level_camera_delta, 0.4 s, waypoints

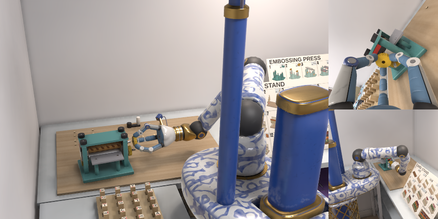R -113 826 1482, -95 0 -31, 0 100 0, 29, tips 0 -22 145, 20 12 146, -20 12 146. Base. Camera 935, 0 43 91, 100 1 0

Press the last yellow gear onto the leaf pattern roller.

R488499497500500499485t500528484i465479473m537480473 B500500500
